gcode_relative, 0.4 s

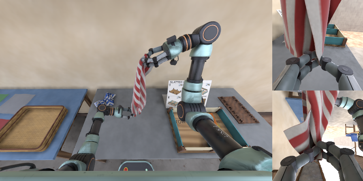R 489 -38 649, -8 92 -39, -99 -12 -8, 0, tips 0 -4 142, 12 7 144, -12 7 145. L 473 23 198, 6 -95 -32, -100 -7 0, 0, tips 0 6 145, 12 -3 147, -12 -2 147. Base. Head 0 48. Camera 130 -1 853, 67 0 -74, 0 -100 0

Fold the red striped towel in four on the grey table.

T1 G91 G1 X-0.8 Y-0.1 Z0.2
T2 G91 G1 X-0.9 Y-0.3 Z0.5 A0.0 B0.0 C0.0 S0.5
M100 (base) -62.5 -14.9 -0.1
